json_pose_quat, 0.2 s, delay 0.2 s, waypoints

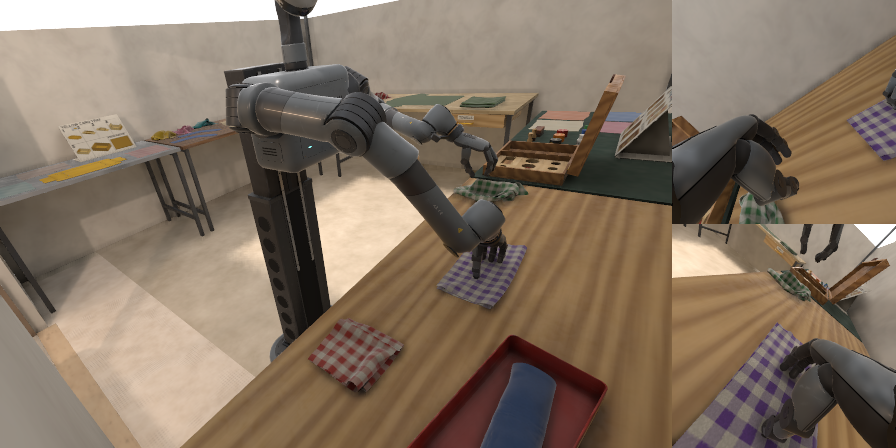R 557 75 817, 0 1 -100, 1 100 1, 70, tips 16 2 124, 27 90 125, 6 89 125, -16 90 121. L 446 362 964, 21 3 -98, -96 -19 -21, 28, tips 17 -24 124, 26 -69 125, 6 -69 124, -15 -69 121. Base. Camera 749 -716 1379, -58 66 -47, 78 61 -11
{"right": {"position": [0.557, 0.075, 0.817], "rotation": [0.002, -0.005, -1.000, -0.007], "gripper": 0.070, "thumb": [0.016, 0.002, 0.124], "index": [0.027, 0.090, 0.125], "middle": [0.006, 0.089, 0.125], "ring": [-0.016, 0.090, 0.121]}, "left": {"position": [0.446, 0.362, 0.964], "rotation": [0.078, -0.767, 0.633, -0.070], "gripper": 0.028, "thumb": [0.017, -0.024, 0.124], "index": [0.026, -0.069, 0.125], "middle": [0.006, -0.069, 0.124], "ring": [-0.015, -0.069, 0.121]}, "base": [0.000, 0.000, 0.000]}

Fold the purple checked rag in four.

{"right": {"position": [0.557, 0.074, 0.812], "rotation": [0.003, 0.000, -1.000, -0.008], "gripper": 0.063, "thumb": [0.017, 0.008, 0.124], "index": [0.027, 0.083, 0.125], "middle": [0.006, 0.084, 0.124], "ring": [-0.016, 0.084, 0.121]}, "left": {"position": [0.447, 0.362, 0.963], "rotation": [0.077, -0.767, 0.633, -0.069], "thumb": [0.017, -0.024, 0.123], "index": [0.025, -0.069, 0.125], "ring": [-0.015, -0.069, 0.120]}}
